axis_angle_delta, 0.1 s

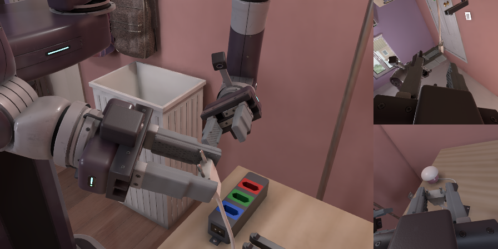R 522 19 268, 78 56 -28, 52 -83 -21, 34. L 450 156 212, 46 -88 9, 72 43 54, 42. Camera 695 -204 506, -56 63 -53, 75 66 0

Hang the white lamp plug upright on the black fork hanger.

right position: 0.1 0.2 0.2; rotation: -0.89 0.04 -0.45 9.4; gripper: 2.4
left position: -0.1 0.0 0.0
